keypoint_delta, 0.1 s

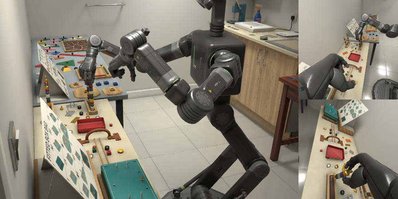R -312 641 1668, 0 100 0, -27 0 -96, 24, tips 15 27 125, 24 66 126, 7 66 126, -10 40 66, -22 39 60. L -87 451 1235, 23 92 32, 84 -2 -54, 29, tips 15 -16 124, 15 -78 125, 6 -44 74, -10 -41 66, -22 -39 59. Base. Camera 826, 0 41 91, 100 -1 0

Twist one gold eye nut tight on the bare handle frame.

R500500500498500492502500509t500505500i500493499m500494500r500500500l500500500 L500500500504500498497500503t500500500i500500500m500500500r500500500l500500500 B500500500
